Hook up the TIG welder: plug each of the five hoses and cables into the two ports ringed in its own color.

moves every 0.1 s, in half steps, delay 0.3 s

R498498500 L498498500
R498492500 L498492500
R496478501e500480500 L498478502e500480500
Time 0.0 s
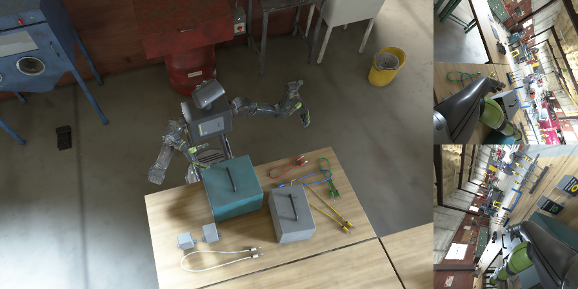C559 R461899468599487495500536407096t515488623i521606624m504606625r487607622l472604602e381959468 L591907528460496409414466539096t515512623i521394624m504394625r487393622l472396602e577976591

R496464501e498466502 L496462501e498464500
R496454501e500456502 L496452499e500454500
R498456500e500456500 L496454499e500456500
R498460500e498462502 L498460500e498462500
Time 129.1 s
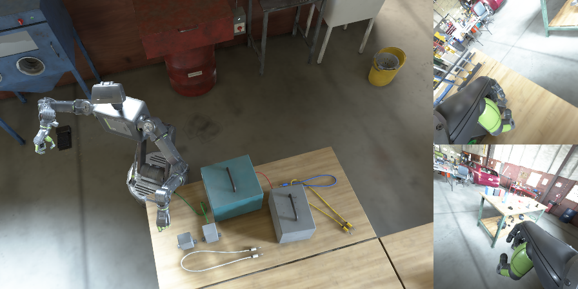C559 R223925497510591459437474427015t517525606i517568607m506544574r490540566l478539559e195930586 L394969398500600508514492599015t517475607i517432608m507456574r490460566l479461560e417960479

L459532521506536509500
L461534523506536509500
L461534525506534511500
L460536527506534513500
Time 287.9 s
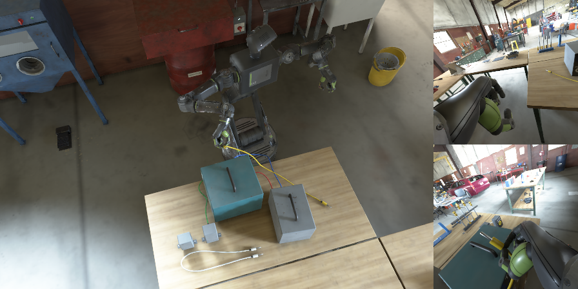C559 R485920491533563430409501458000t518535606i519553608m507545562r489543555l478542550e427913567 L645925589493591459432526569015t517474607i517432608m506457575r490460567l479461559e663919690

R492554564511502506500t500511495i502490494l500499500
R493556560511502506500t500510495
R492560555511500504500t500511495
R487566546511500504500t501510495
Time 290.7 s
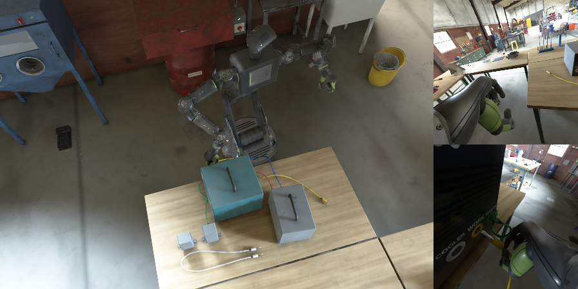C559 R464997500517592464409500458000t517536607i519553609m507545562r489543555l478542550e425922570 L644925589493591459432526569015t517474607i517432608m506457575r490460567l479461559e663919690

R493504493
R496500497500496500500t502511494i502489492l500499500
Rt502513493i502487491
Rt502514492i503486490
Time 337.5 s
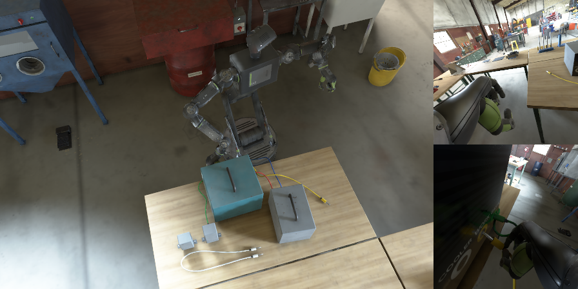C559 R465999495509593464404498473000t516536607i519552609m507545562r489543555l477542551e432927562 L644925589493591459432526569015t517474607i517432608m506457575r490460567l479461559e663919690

R502470488488500498500
R504480489487500495500
R502492490487500495500
R503494486487500495500
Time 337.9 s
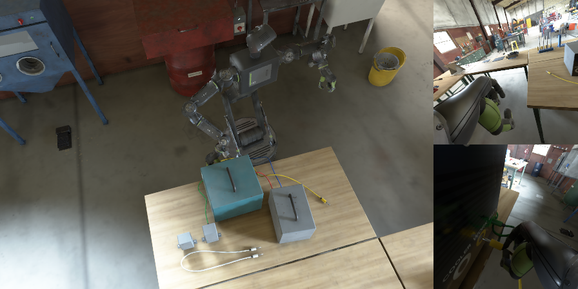C559 R465997495509591460404498472000t515536607i519553610m507545562r489543555l477542551e431925563 L644924590493591458432526569015t517474607i517432608m506457575r490460567l479461559e663919690

R505494485489498496500
hold
R502496490496500499500
hold
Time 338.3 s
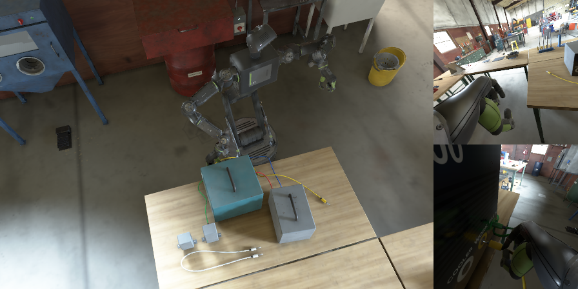C559 R466996493512587452404498473000t515536607i519553610m507545562r489543555l477542551e430925565 L644924590493591458432526569015t517474607i517432608m506457575r490460567l479461559e663919690

hold
hold
R499496496
R498496498
hold
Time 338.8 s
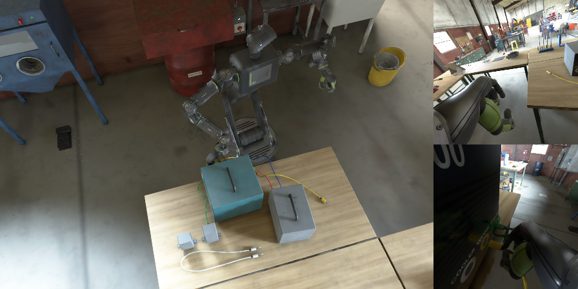C559 R466996493512586451404498473000t515536607i519553610m507545562r489543555l477542551e430925564 L644924590493591459432526569015t517474607i517432608m506457575r490460567l479461559e663919690

hold
R501496492
R505496487
R508494481
R508494477
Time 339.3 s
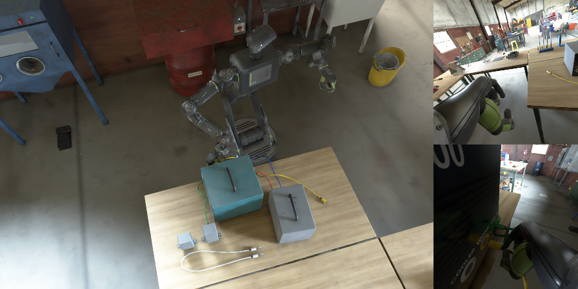C559 R466996493512586451404498473000t515536607i519553610m507545562r489543555l477542551e429925565 L645925589493591459432526569015t517474607i517432608m506457575r490460567l479461559e663919690

R511494474
R512494470
R512494468
R512494466
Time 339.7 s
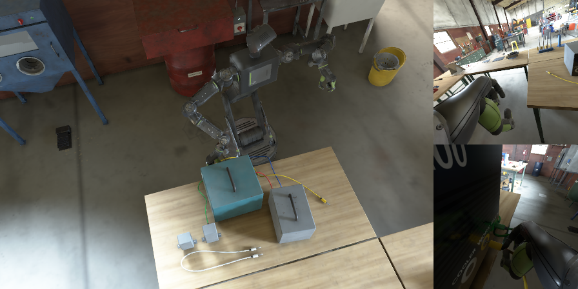C559 R466996492511587451404498473000t515536607i519553610m507545562r489543555l477542551e430925564 L644924590493591458432526569015t517474607i517432608m506457575r490460567l479461559e663919689

R516494466
R515498476
hold
R509496483
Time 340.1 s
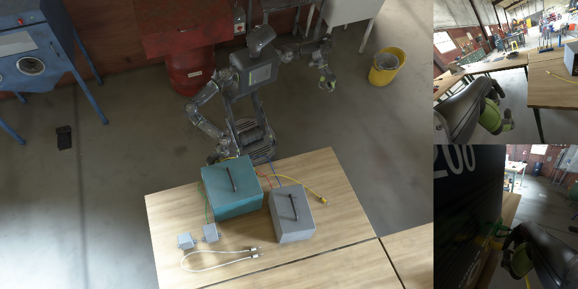C559 R467996490511586451404498474000t514536606i518553610m507545562r489543555l477542551e432926562 L644924590493591458432526569015t517474607i517432608m506457575r490460567l479461559e663919690

hold
hold
hold
R504498491
R498498500
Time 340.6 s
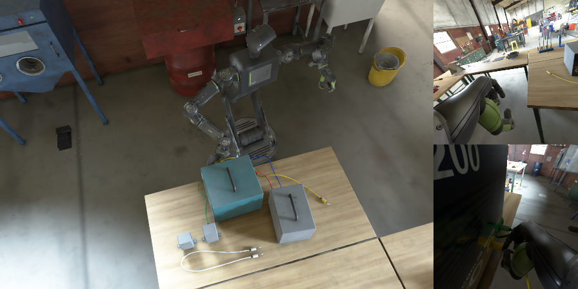C559 R467996489511586451403498474000t514536606i518554610m507545562r489543555l477542551e432926562 L644924590493591458432526569015t517474607i517432608m506457575r490460567l479461559e663919690

R495500505
R497500507
hold
R498500502
hold
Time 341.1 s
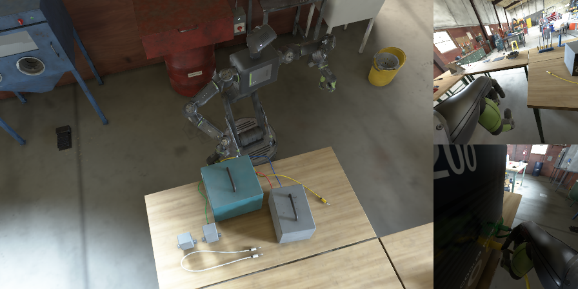C559 R467996490512586450404498473000t515536607i519553610m507545562r489543555l477542551e431925563 L645925590493591459432526569015t517474607i517432608m506457575r490460567l479461559e663919690

hold
hold
Rt504518489i504483485m500499501r500499501l501499501
Rt503508495i502495492m500501504r501498504l501498503
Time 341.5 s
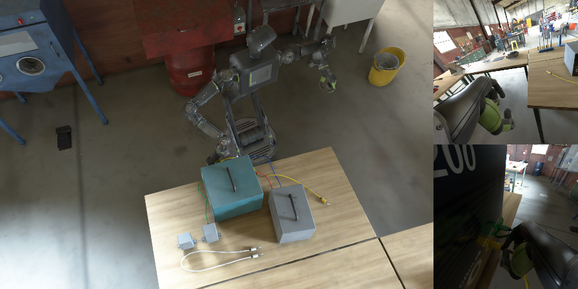C559 R467996490512586450404498473000t516536607i519553610m507545562r489543555l477542551e431925563 L645925589493591459432526569015t517474607i517432608m506457575r490460567l479461559e663919690

Rt501495499i499510497m500499509r501498507l501498504
Rt501490501i498515498m500499506r500498508l501499504
Rt500488502i498516500m500499504
Rt500493501i498513501m500500502r500499503l500500502
R496498499t500498499i499510501m500500504r500500502l500500502
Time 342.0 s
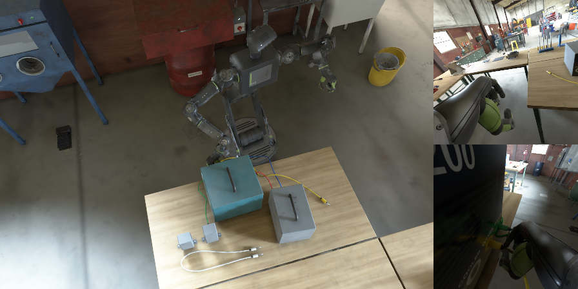C559 R467996490512586451404498473000t518536606i519555607m507545567r490541560l478540554e431925563 L645925589493591459432526569015t517474607i517432608m506457575r490460567l479461559e663919690

hold
Ri499505502l500500502
hold
hold
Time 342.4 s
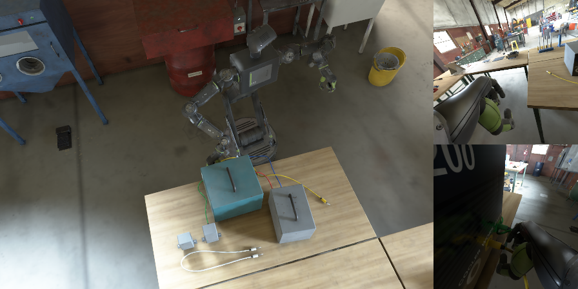C559 R467996490512586450404498473016t517525607i517569606m507544572r490540565l478540557e431925564 L645925590493591459432526569015t517474607i517432608m506457575r490460567l479461559e663919690

R493478507i500502501l501499501
R493454515502498500500i500501501
R504428523504494501500i500500501
R520410526504492499500
R538404523506492499500i500497499
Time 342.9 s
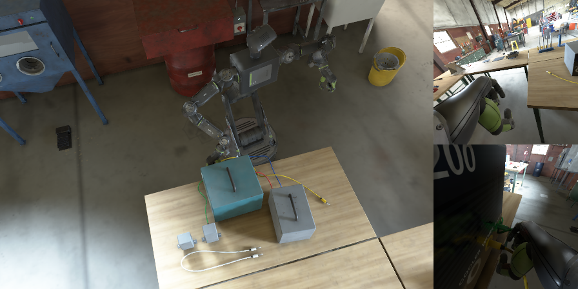C559 R467994491512586450404498473017t517525606i517571608m507544574r490540566l478540559e430925564 L645925589493591459432526569015t517474607i517432608m506457575r490460567l479461559e663919690

R552408518506492501500
R561412513506490501500e519482475
R566416508506490501500i500499500e526480468
R569416503506490503500e536482458
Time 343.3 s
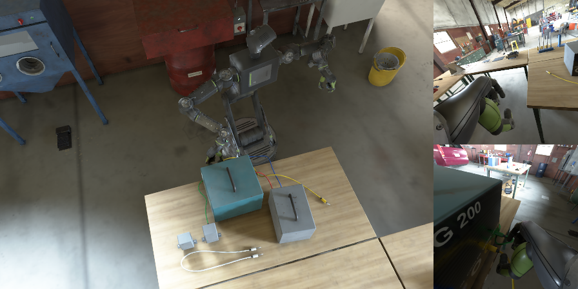C559 R470977496514588454405499468017t517525606i517571609m507544574r490540566l479539560e426921568 L644924589493591459432526569015t517474607i517432608m506457575r490460567l479461559e663919689

R569422499506490503500e545480457
R569424488506490501500
R571428477508490501500
R572436463508490501500
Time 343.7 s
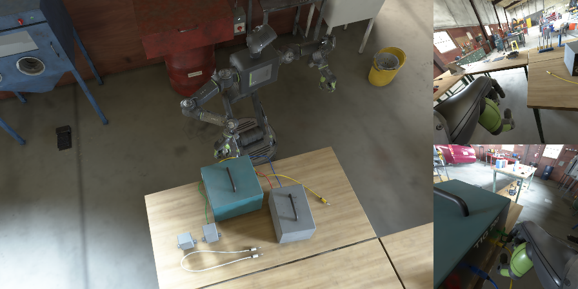C559 R484959498516590459408499461016t517525606i517569608m507544574r490540566l479539560e432917561 L645924589493591459432526569015t517474607i517432608m506457575r490460567l479461559e663919689

R572442454506490503500
R571446448504490503500
R571450444504490503500e580468464
R572452442504490503500
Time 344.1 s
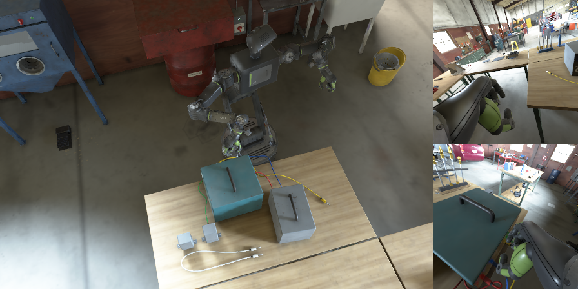C559 R500944493518592466411500454016t517525606i517568608m507544574r490540566l479539560e445912551 L645925589493591459432526569015t517474607i517432608m506457575r490460567l479461559e663919689

R569450444504490501500
R560456450504492501500
R548464458502494502500
R534472468500496502500
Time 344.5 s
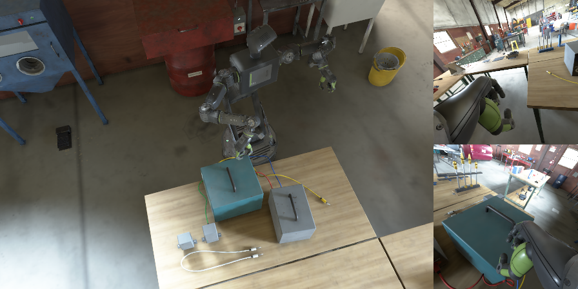C559 R516933481518594471415500447016t517525606i517568608m507544574r490540566l479539560e463905543 L645925589493591459432526569015t517474607i517432608m506457575r490460567l479461559e663919689

R524480478500496500500
R512488490
R500496498
hold
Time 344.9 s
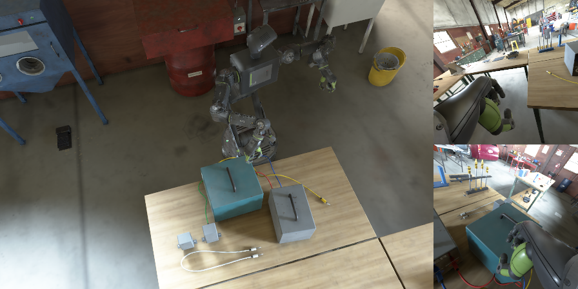C559 R528925472518595475418500443016t517525606i517568608m507544574r490540566l479539560e478901540 L645925589493591459432526569015t517474607i517432608m506457575r490460567l479461559e663919689

hold
hold
R498498502
R496498501
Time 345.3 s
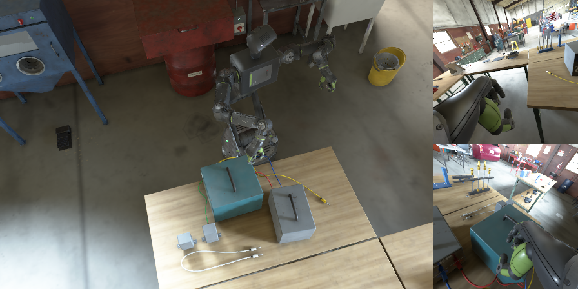C559 R530924470518595475418500442016t517525606i517568608m507544574r490540566l479539560e481900540 L645925589493591459432526569015t517474607i517432608m506457575r490460567l479461559e663919689

hold
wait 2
B502502501
B508507503
B516515507
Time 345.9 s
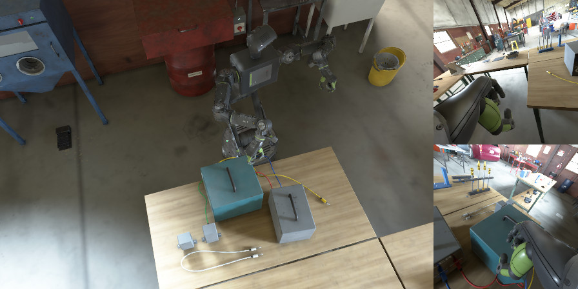C559 R530924470518595475418500442016t517525606i517568608m507544574r490540566l479539560e481900540 L645925589493591459432526569015t517474607i517432608m506457575r490460567l479461559e663919689

B525523510
B533530513
B539535516
B544539518
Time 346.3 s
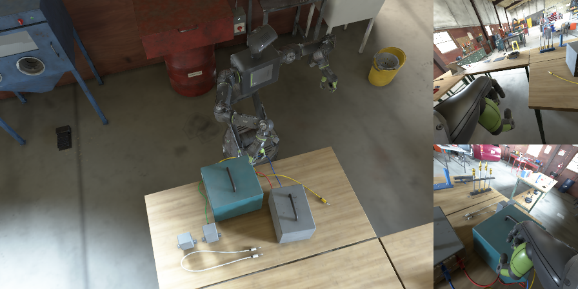C559 R534924469519595475419501442016t517525606i517568608m507544574r490540566l479539560e486900537 L648924589494591458432526568015t517474607i517432608m506457575r490460567l479461559e667919689

B547542519
B548544520
B548544520
B547543520
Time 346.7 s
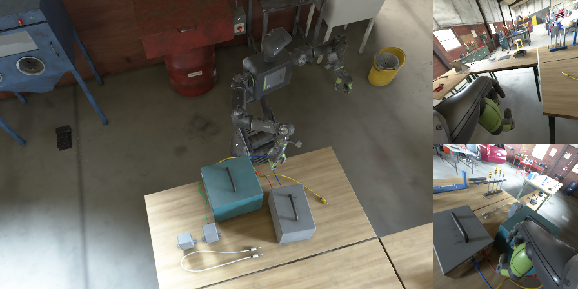C559 R564924460520595476422500438016t517525606i517568608m507544574r490540566l479539560e512900527 L672925585495591458428526565015t517474607i517432608m506457575r490460567l479461559e685919687

B544541518
B539536516
R491496502500500500500 B533530514
B526523511
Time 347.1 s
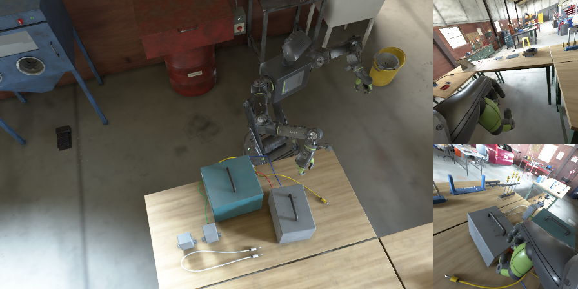C559 R602924451521595477426500433016t517525606i517568608m507544574r490540566l479539560e545900515 L702925583498591458425526560015t517474607i517432608m506457575r490460567l479461559e709919685

B519517508
R491498502 B510509504
hold
hold
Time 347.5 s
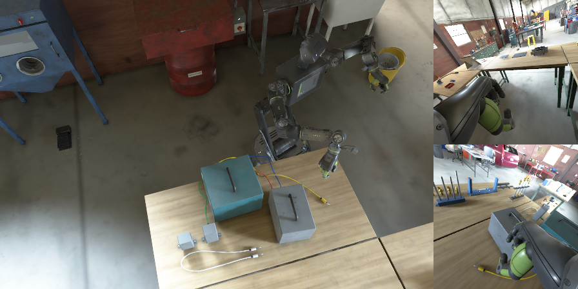C559 R629924447521595478429500430016t517525606i517568608m507544574r490540566l479539560e569900508 L724925583499591458422526557015t517474607i517432608m506457575r490460567l479461559e726919685

hold
hold
hold
hold
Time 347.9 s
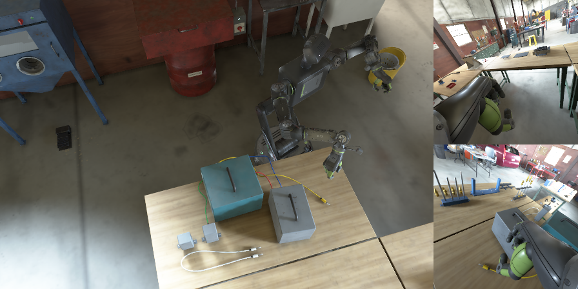C559 R633924446522595478429500430016t517525606i517568608m507544574r490540566l479539560e573900506 L727924583500591458422526557015t517474607i517432608m506457575r490460567l479461559e728919685

hold
hold
hold
hold
